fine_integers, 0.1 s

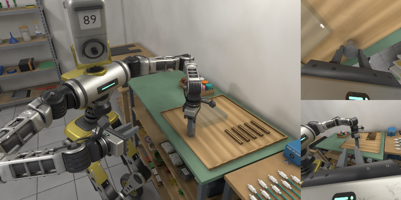R 370 -134 268, 0 98 -17, 100 0 0, 21. L 408 227 64, 0 0 -100, 19 -98 0, 43. Base. Camera 777 -518 705, -55 66 -51, 79 62 -5
37027,-13397,26821,-13381,-13336,-11222,2091,40756,22691,6389,31234,2998,-36,4283,0,0,0

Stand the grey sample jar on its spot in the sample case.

37027,-13396,26822,-13383,-13340,-11234,2091,40757,22691,9489,31247,2861,-36,3794,-1,0,-4
